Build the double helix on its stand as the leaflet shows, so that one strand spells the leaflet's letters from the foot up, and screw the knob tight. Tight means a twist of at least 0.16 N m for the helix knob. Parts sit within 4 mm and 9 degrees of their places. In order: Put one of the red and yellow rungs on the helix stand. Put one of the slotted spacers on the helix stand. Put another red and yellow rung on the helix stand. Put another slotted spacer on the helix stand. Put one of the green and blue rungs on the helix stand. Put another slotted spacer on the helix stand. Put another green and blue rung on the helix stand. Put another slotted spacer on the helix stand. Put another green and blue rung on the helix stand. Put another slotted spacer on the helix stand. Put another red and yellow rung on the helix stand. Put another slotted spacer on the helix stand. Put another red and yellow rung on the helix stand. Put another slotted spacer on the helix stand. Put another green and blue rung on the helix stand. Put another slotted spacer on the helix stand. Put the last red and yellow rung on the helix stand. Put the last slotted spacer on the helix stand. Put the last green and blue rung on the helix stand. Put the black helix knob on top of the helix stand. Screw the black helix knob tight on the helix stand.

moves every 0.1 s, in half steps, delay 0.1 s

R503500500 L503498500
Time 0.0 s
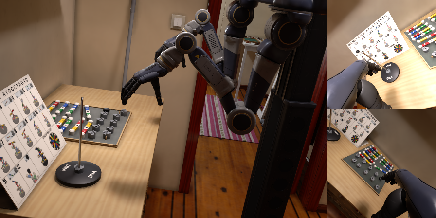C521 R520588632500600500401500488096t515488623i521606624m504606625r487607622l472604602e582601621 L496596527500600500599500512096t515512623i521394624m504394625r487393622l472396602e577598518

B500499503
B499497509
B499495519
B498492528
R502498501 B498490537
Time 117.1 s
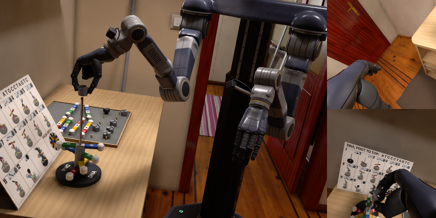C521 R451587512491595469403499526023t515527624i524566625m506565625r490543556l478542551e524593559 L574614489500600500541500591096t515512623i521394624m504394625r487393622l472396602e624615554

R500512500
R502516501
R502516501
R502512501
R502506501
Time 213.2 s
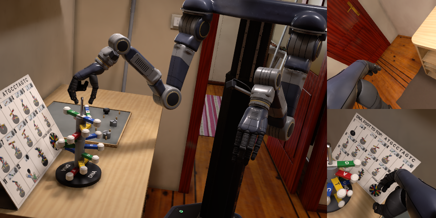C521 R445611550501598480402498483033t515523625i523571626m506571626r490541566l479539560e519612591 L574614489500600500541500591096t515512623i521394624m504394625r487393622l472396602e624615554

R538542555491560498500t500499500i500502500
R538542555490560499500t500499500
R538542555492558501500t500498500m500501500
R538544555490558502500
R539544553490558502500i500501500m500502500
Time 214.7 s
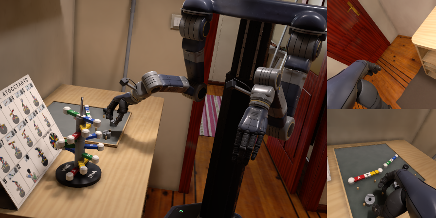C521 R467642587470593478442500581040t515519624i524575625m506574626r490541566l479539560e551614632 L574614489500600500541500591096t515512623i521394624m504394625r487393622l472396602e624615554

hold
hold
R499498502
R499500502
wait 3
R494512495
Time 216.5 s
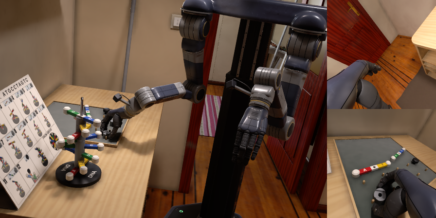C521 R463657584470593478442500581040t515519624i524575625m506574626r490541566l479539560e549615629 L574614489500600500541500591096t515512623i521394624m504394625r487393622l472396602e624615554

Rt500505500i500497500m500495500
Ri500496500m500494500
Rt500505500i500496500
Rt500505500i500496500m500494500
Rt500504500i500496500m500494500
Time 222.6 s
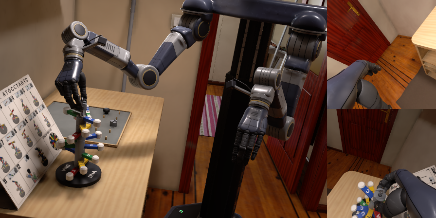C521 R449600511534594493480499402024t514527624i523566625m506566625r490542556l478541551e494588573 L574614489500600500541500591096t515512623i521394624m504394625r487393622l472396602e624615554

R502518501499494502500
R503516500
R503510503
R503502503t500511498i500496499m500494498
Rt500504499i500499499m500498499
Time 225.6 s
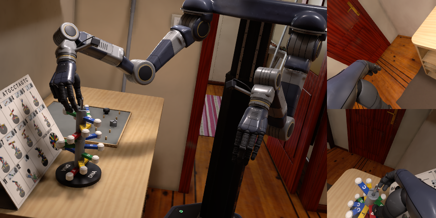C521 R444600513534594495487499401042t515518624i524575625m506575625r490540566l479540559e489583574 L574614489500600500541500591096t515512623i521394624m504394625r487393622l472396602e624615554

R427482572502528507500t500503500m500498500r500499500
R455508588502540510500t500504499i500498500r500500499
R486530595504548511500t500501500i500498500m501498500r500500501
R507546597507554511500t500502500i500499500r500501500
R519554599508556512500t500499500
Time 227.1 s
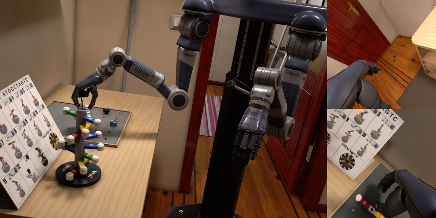C521 R439632588500600497400500495024t515528623i524567625m506568625r490541565l479540559e532617607 L574614489500600500541500591096t515512623i521394624m504394625r487393622l472396602e624615554

R506544568t500501500i500499500m500499500
R501532545501504498500t501506499i500496499m500497499r500500498l500500498
R501518524t500501500i500499500m500499500r500499500l500501500
Rr500500501
Rt499497501r500500501l500500501
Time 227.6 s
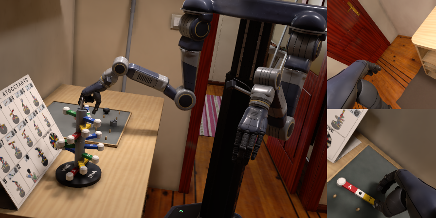C521 R440642604500600500400500507019t516531624i524564625m506565625r490540565l479539559e539618611 L574614489500600500541500591096t515512623i521394624m504394625r487393622l472396602e624615554

hold
Rt500499500
R502498501
R502504501
R501520498
R501534496
R501542496
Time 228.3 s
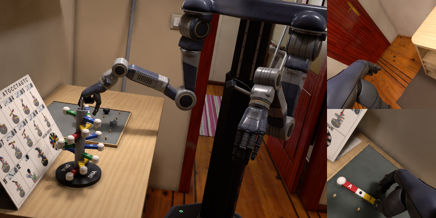C521 R440645604500600500400500507023t515528624i524566625m506566625r490540566l478539560e539618611 L574614489500600500541500591096t515512623i521394624m504394625r487393622l472396602e624615554

R500542497499498502500
R501536498
R502528501
R502522501
R502516501
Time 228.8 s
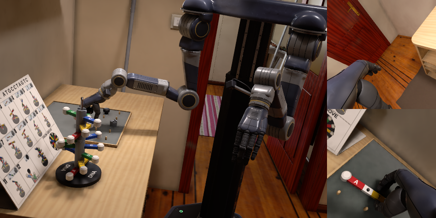C521 R440655603500600500400500506023t515528624i524566625m506566625r490540566l478539560e542618613 L574614489500600500541500591096t515512623i521394624m504394625r487393622l472396602e624615554

hold
hold
Rt500502500i500497500m500498500
Rt500504500i500495500m500496500
Rt500504500i500494500m500496500
Rt500504500i500494500m500495500
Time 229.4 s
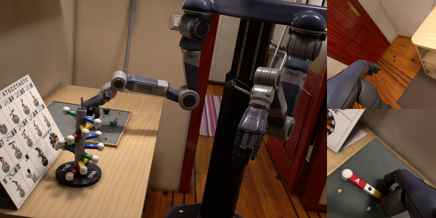C521 R440657603500600500400500506020t515529624i524564626m506564625r490540566l478539560e542618613 L574614489500600500541500591096t515512623i521394624m504394625r487393622l472396602e624615554

Rt500504500i500494500m500495500
Rt500499500i500499499
Rt500502500i500497499m500499500
Rt501513496i499493498m500496498r500500498l501500499
Rt502523492i498489497m499492496r500500497l501500497
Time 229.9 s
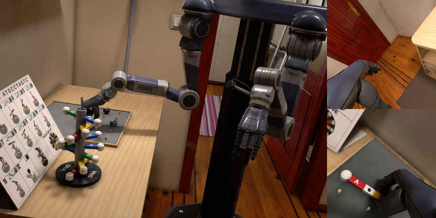C521 R440657603500600500400500506014t515530625i524559625m506559625r490540566l478539560e542618613 L574614489500600500541500591096t515512623i521394624m504394625r487393622l472396602e624615554

Rt503527489i497487495m499489494
Rt503525490r500500497l501500497
Ri497485494m500488494r500500497l501500498
Rl501501498
R502490501i498486495r500500497l500500498
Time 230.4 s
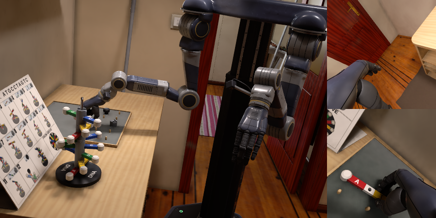C521 R440657603500600500400500506010t515533624i524558626m506559625r490540562l479539556e542618613 L574614489500600500541500591096t515512623i521394624m504394625r487393622l472396602e624615554

R502470501
R501446493500498500500t503525490r500501497l500500498
R502422476500494500500
R503412453500484500500
R505416429500464500500t504525490r500501498l500501498
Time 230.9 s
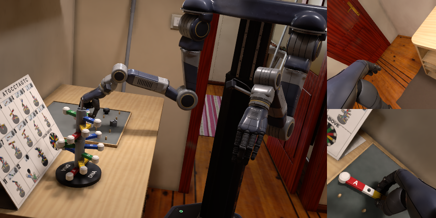C521 R440646600500600500400500504010t515533624i525558626m507559625r490540558l479540553e540618612 L574614489500600500541500591096t515512623i521394624m504394625r487393622l472396602e624615554

R503422412500448500500
R503424409500442500500
R504426407500438500500r499502499l500501499
R504426407500438500500
R503426409498438499500
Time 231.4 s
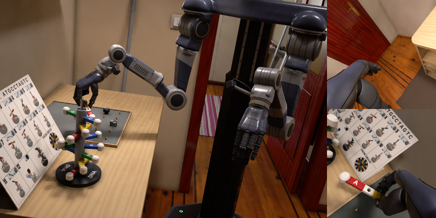C521 R440627579500600500407500463010t515533624i525558626m507559625r490541556l478541551e526616603 L574614489500600500541500591096t515512623i521394624m504394625r487393622l472396602e624615554

R505426410498438499500
R505426410498438499500
R504426407500438500500
R504426407500438500500
R506426409498438499500
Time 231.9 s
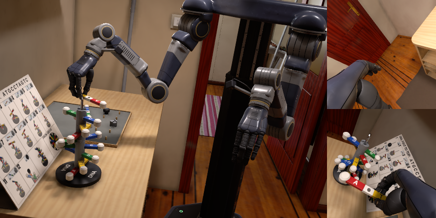C521 R441604551500600501450501413010t515533624i525558626m507559625r490543556l478542551e504605590 L574614489500600500541500591096t515512623i521394624m504394625r487393622l472396602e624615554

R506430406498440499500
R505440400497442500500
R506456396497452500500
R506476396499472502500
R506494409499488502500
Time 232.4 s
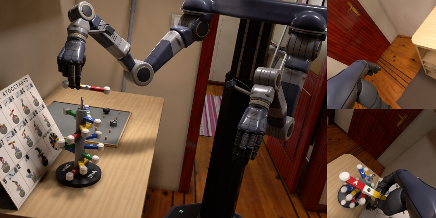C521 R442588523500600501504500400010t515533624i525558626m507559625r490543556l478542551e488585576 L574614489500600500541500591096t515512623i521394624m504394625r487393622l472396602e624615554

R505504431
R502506457
R501504483
Rt505525490
hold
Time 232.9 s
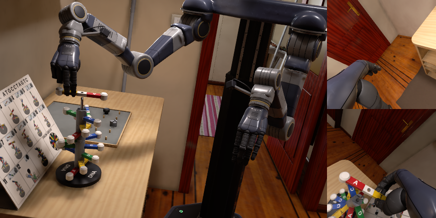C521 R442588506500600500509500400010t515533624i525558626m507559625r490543556l478542551e488577570 L574614489500600500541500591096t515512623i521394624m504394625r487393622l472396602e624615554

hold
R501500508498500496500
R500500513498500490500
R497502516496500489500
R497504516496500492500
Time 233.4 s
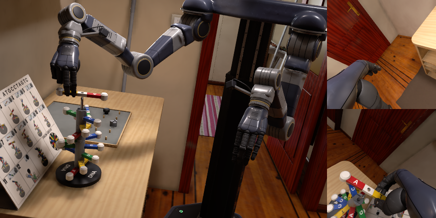C521 R442588507502600499509499400010t516533624i525558626m507559625r490543556l478542551e487578570 L574614489500600500541500591096t515512623i521394624m504394625r487393622l472396602e624615554

R501508511499500494500
R502508507
R503508503
R503508503
R504510501
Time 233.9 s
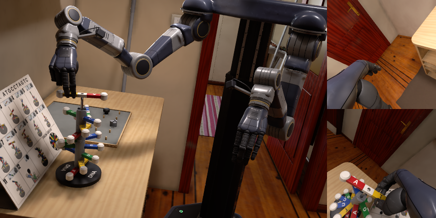C521 R441590510508600498509497400010t516533624i525558626m507559625r490543556l478542551e487579571 L574614489500600500541500591096t515512623i521394624m504394625r487393622l472396602e624615554

R503510500
R503508503
R503504505
R502500501
R501498496
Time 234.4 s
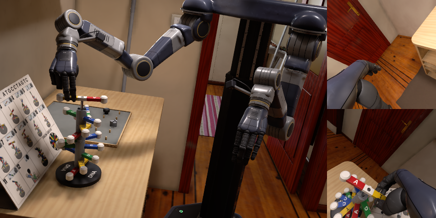C521 R441593510508600498509497400010t516533624i525558626m507559625r490543556l478542551e488580572 L574614489500600500541500591096t515512623i521394624m504394625r487393622l472396602e624615554

R501498498
R501498506
R502500504
R504500501
hold
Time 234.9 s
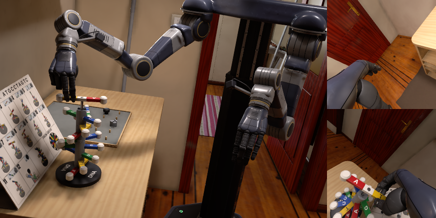C521 R441594510508600498509497400010t516533624i525558626m507559625r490543556l478542551e488580572 L574614489500600500541500591096t515512623i521394624m504394625r487393622l472396602e624615554

R504498501
hold
hold
R503512500
R503526500
R504528501
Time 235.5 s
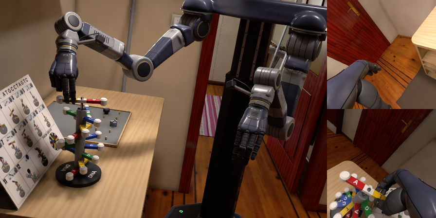C521 R441596510508600498509497400010t516533624i525558626m507559625r490543556l478542551e488581572 L574614489500600500541500591096t515512623i521394624m504394625r487393622l472396602e624615554

R503524500
R503520500
R504516501
hold
R502500501t503520493i497489496m499492497
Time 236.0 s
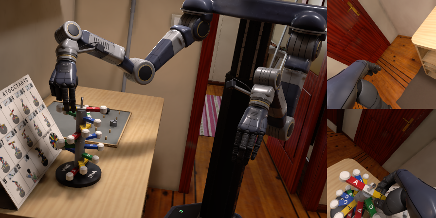C521 R441602509508600498509497400010t516533624i525558626m507559625r490543556l478542551e490584573 L574614489500600500541500591096t515512623i521394624m504394625r487393622l472396602e624615554

Rt501507498i499496499m499497499
Rt500499500i500501500m500501500
Rt500498500i500502500m500502500
Rt500497500i500503500m501503500
Rt500496500i500504500m500504500
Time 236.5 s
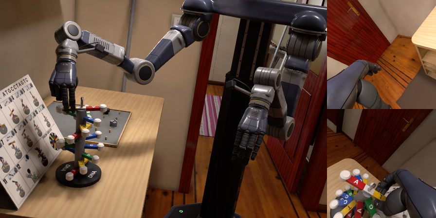C521 R441602509508600498509497400015t515531624i525560626m507561625r490543556l478542551e490584574 L574614489500600500541500591096t515512623i521394624m504394625r487393622l472396602e624615554

Rt500493500i500509500m500507500r500498504l500499504
Rt500496500i499507499m499506500r500499504l500499503
Rr500498507l501498506
Rl500500503
Rr500500504l500500503
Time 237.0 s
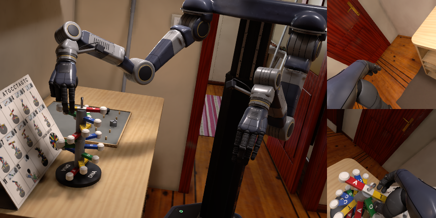C521 R441602509508600498509497400028t515525624i524568625m507568625r490541561l478540555e490584574 L574614489500600500541500591096t515512623i521394624m504394625r487393622l472396602e624615554

Rr500500502l500500502
Rr500500502
hold
Rr500500502l501500501
R502494501
R496480502
R488466505l500499501
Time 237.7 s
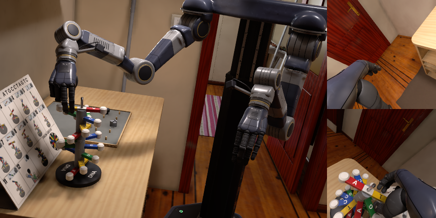C521 R441602509508600498509497400028t515525624i524568625m507568625r490541566l479540559e490584573 L574614489500600500541500591096t515512623i521394624m504394625r487393622l472396602e624615554

R471456520
R454456540498502499500t500499500i500501500m500501500
R446474567500508497500
R453496591501512496500m500501500
R484520604501518493500
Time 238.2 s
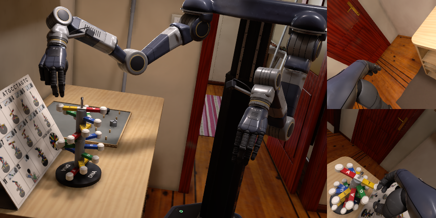C521 R430593521509600498505497400030t515524624i524569625m507569625r490541566l478539560e482577576 L574614489500600500541500591096t515512623i521394624m504394625r487393622l472396602e624615554

R519540605501522490500t500499500i500501500m500501500
R536548603501522490500
R540550601502522488500t500498500i500502500m500502500
R540552601502522488500
R540552601501522490500t500498500m500502500
